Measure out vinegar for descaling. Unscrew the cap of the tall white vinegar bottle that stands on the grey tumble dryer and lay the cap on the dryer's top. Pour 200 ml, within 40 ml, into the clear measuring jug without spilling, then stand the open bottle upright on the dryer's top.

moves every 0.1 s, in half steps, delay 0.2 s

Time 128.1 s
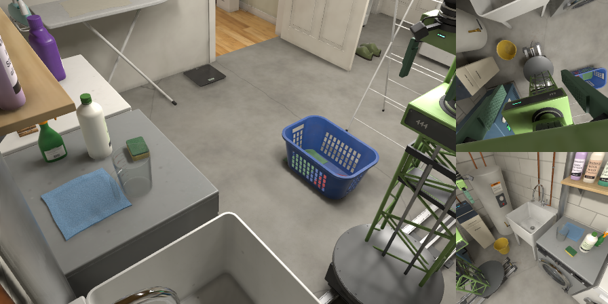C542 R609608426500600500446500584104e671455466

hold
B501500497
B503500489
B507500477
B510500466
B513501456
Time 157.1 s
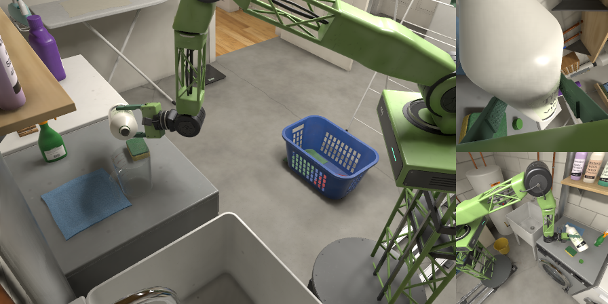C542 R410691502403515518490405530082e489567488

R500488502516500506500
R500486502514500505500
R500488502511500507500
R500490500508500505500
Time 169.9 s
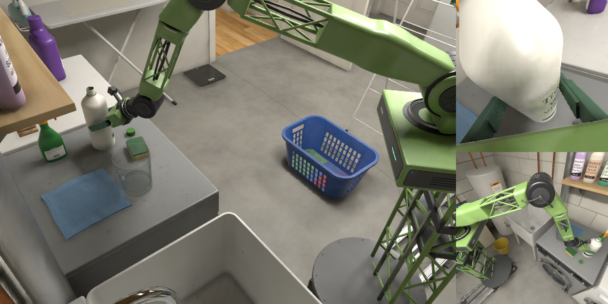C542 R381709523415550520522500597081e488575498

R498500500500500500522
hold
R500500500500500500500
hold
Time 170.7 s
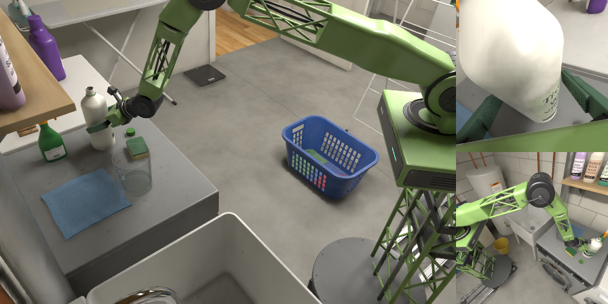C542 R381709523416550520523500597104e488575498

R533480493
R553468489
R566462484
R568458484
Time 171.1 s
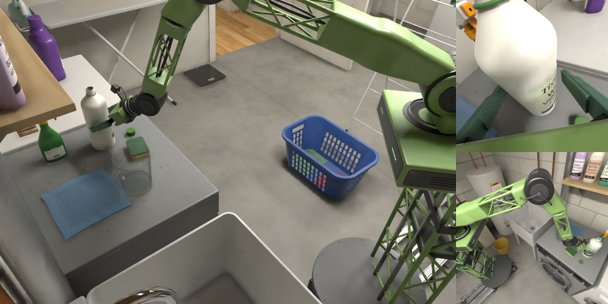C542 R388705521416551519523500597104e490568498

R564462486
R547472491
R529482493
R512494497
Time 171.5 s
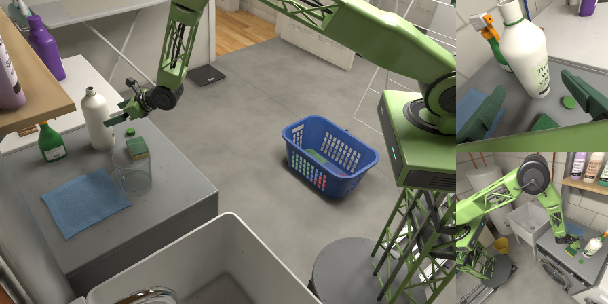C542 R401696518416551519523500597104e495556497

hold
R500500500
hold
hold
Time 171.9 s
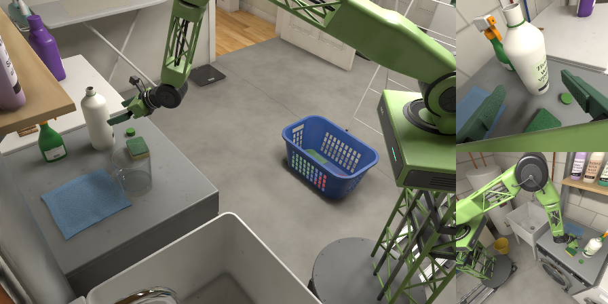C542 R403696518416551519523500597104e496555497

hold
R498500500
hold
hold
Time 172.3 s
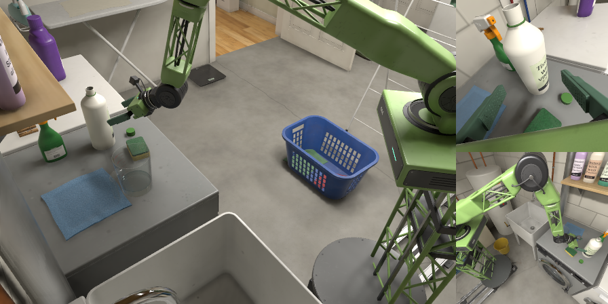C542 R403696518416551519523500597104e496555497

hold
hold
hold
hold
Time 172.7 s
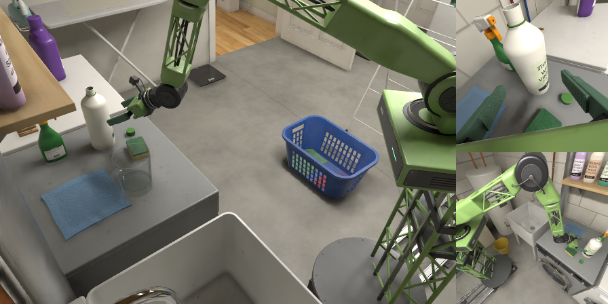C542 R403696518416551519523500597104e496555497

hold
hold
hold
hold
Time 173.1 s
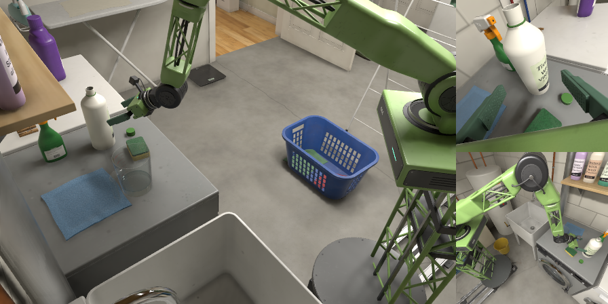C542 R403696518416551519523500597104e496555497

hold
hold
hold
hold
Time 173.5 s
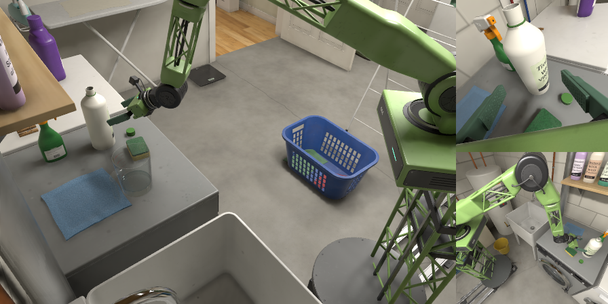C542 R403696518416551519523500597104e496555497

hold
hold
hold
hold
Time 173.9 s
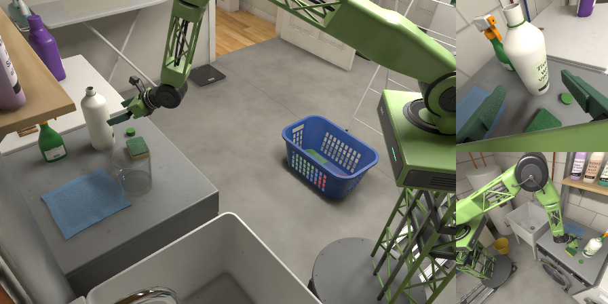C542 R403696518416551519523500597104e496555497

done
